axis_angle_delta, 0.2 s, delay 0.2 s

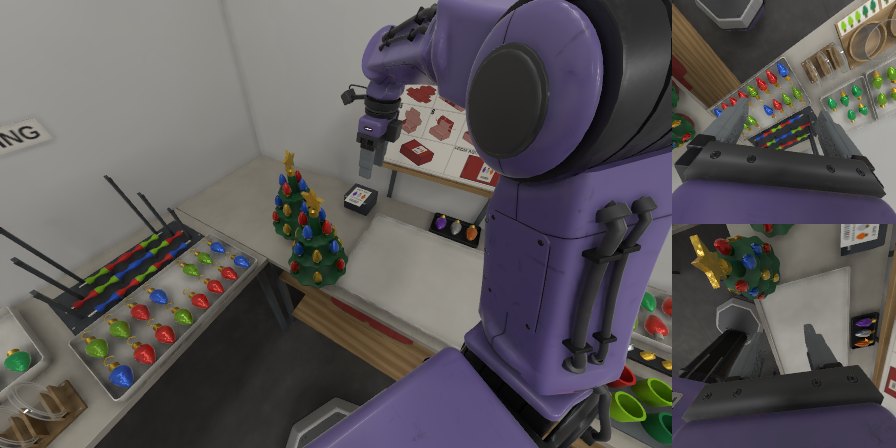R 499 -337 419, 3 1 -100, 48 -88 0, 55. L 475 401 424, 0 0 -100, 21 98 0, 94. Base. Head -28 46. Camera 121 -38 710, 61 -33 -72, -47 -88 0

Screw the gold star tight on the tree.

done
